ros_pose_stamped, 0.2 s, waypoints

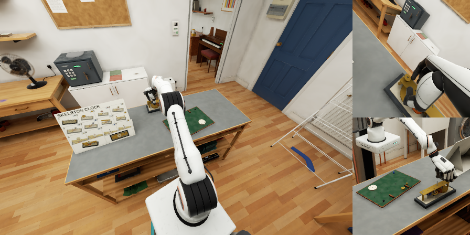R 888 -143 88, 0 0 -100, 99 14 0, 13, tips 25 42 155, 25 91 157, 9 62 105, -14 57 94, -31 55 84. Camera 11 114 783, 60 -36 -72, -52 -86 0
pose: {position: {x: 0.8878, y: -0.1425, z: 0.0877}, orientation: {x: 0.657, y: 0.754, z: -0.001, w: 0.001}}
gripper: {position: 0.0128}
thumb: {thumb_x: 0.0246, thumb_y: 0.0424, thumb_z: 0.1547}
index: {index_x: 0.0249, index_y: 0.0911, index_z: 0.1568}
middle: {middle_x: 0.0091, middle_y: 0.0618, middle_z: 0.1053}
ring: {ring_x: -0.0140, ring_y: 0.0573, ring_z: 0.0939}
little: {little_x: -0.0306, little_y: 0.0554, little_z: 0.0843}

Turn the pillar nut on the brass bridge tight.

pose: {position: {x: 0.9094, y: -0.1268, z: 0.0877}, orientation: {x: 0.661, y: 0.751, z: -0.003, w: 0.001}}
thumb: {thumb_x: 0.0246, thumb_y: 0.0428, thumb_z: 0.1545}
index: {index_x: 0.0246, index_y: 0.0906, index_z: 0.1568}
middle: {middle_x: 0.0091, middle_y: 0.0616, middle_z: 0.1051}
ring: {ring_x: -0.0139, ring_y: 0.0573, ring_z: 0.0932}
little: {little_x: -0.0301, little_y: 0.0557, little_z: 0.0840}
